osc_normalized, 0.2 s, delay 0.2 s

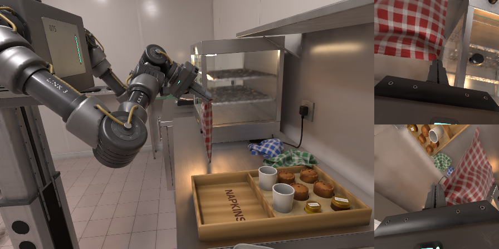R 576 -37 313, 79 7 -61, -58 41 -70, 2. L 566 205 313, 82 2 -58, -3 100 0, 1. Base. Camera 507 -785 456, 0 95 -30, 100 -2 -7

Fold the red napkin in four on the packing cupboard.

[0.020, 0.022, -0.004, -0.177, -0.013, 0.119, 1.00, 0.020, 0.015, -0.001, 0.000, 0.001, 0.007, 0.95, 0.000, 0.000, 0.000]
